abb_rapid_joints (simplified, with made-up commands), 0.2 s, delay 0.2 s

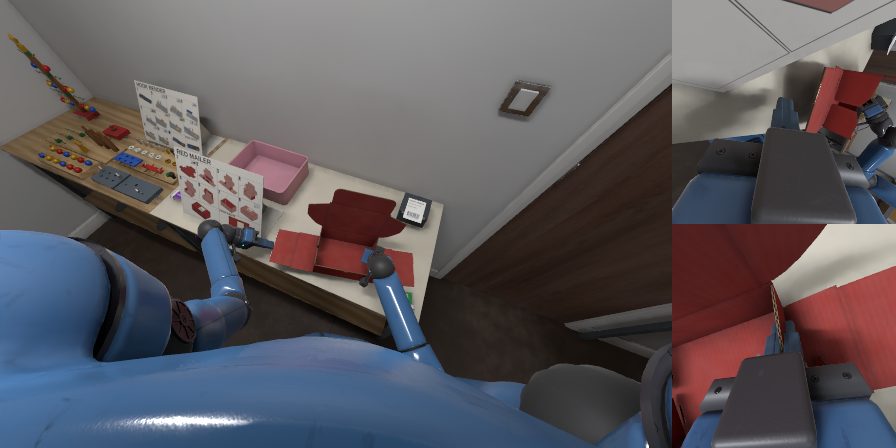R joints -25 -7 99 -13 -58 40, 498 -71 34, 60 6 -80, -14 -98 -17, 7. L joints 39 13 74 44 -103 -28, 464 336 47, 23 -69 -69, 2 -71 71, 0. Torso joints 676. Base. Camera 97 11 848, 53 8 -84, 16 -99 0
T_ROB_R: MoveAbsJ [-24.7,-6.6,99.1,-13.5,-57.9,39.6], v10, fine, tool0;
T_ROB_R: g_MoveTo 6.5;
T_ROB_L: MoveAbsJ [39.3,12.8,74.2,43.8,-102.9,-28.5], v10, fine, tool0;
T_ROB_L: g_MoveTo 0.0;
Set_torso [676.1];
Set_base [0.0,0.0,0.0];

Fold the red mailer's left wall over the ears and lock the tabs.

T_ROB_R: MoveAbsJ [-26.1,-6.2,97.6,-16.5,-57.2,41.5], v60, fine, tool0;
T_ROB_R: g_MoveTo 0.0;
T_ROB_L: MoveAbsJ [35.6,9.2,81.8,45.1,-103.1,-22.9], v200, fine, tool0;
Set_base [-0.3,0.0,0.0];
